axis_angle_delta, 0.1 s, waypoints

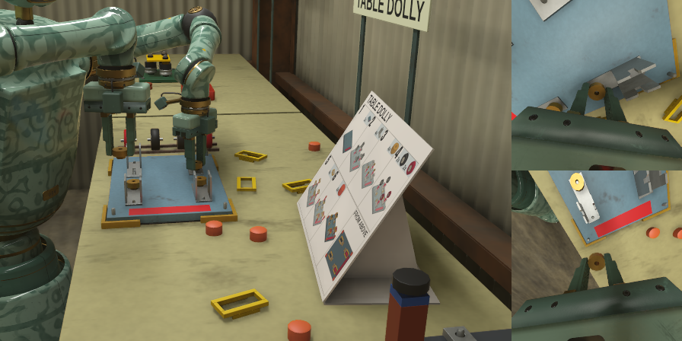R 482 -193 158, 0 0 -100, 95 31 0, 28. L 502 93 46, 0 0 -100, 20 98 0, 29. Base. Camera 1071 -1131 495, -31 89 -33, 94 33 2

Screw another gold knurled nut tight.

right position: 0.0 0.0 0.0; rotation: 0.09 -0.20 -0.98 0.4; gripper: 0.0
left position: 0.0 0.0 -0.2; rotation: 0.00 0.00 -1.00 28.5; gripper: 0.0
base: 0.0 0.0 0.0
